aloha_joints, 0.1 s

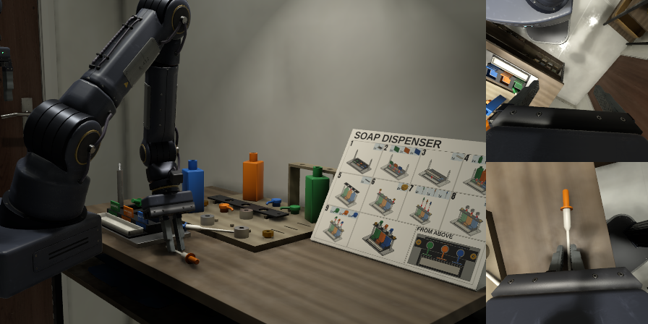R joints 0 42 -12 126 -60 37 -5, 302 -303 795, -22 -31 -93, -82 58 0, 14. L joints -25 -8 -8 110 -20 84 20, 311 230 1123, 0 0 -100, 0 100 0, 110. Torso joints 519. Base. Camera -790 -903 1192, 92 37 -16, 37 -93 0
[-0.432, -0.139, -0.147, 1.916, -0.357, 1.474, 0.343, 1.00, 0.007, 0.740, -0.204, 2.192, -1.054, 0.648, -0.090, 0.12, 0.519, 0.000, 0.000, 0.000]

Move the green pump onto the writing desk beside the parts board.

[-0.432, -0.140, -0.147, 1.917, -0.357, 1.474, 0.343, 1.00, 0.005, 0.731, -0.201, 2.196, -1.050, 0.654, -0.094, 0.12, 0.519, 0.000, 0.000, 0.001]
